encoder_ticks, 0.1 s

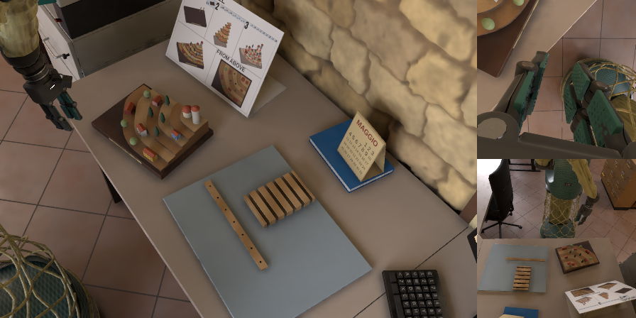R joints 134 -6 51 125 -69 -49 161, 473 105 205, 14 -22 -97, -84 -55 0, 32. Torso joints 649. Base. Camera 427 -886 1217, 30 51 -81, 86 -51 0
3578,1977,2624,3466,1267,1486,3885,32,649,0,0,2048

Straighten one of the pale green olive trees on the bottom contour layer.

done
